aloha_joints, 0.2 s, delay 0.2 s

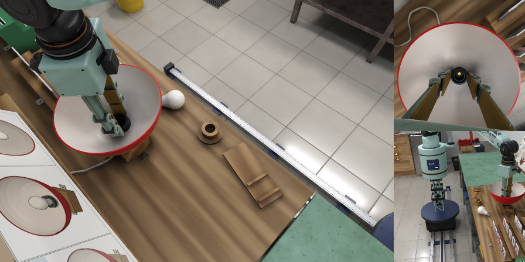R joints -30 73 38 0 69 165, 976 540 127, 0 0 -100, 71 -70 0, 52. Torso joints 224. Camera 558 629 670, 39 -31 -86, -70 -71 -7
[-0.519, 1.280, 0.666, 0.000, 1.197, 2.872, 0.30, 0.224]

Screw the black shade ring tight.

[-0.517, 1.273, 0.681, 0.002, 1.185, 2.316, 0.35, 0.224]
